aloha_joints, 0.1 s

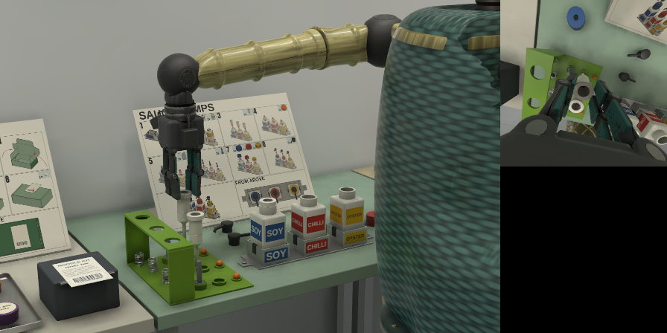R joints 95 5 85 96 95 85 -90, 626 246 161, 1 0 -100, 0 -100 0, 32. Torso joints 655. Camera -858 918 660, 84 -47 -27, -49 -87 -1
[1.667, 0.090, 1.485, 1.672, 1.652, 1.489, -1.568, 0.29, 0.655]

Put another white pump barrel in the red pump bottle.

[1.709, 0.111, 1.517, 1.692, 1.697, 1.520, -1.570, 0.20, 0.655]
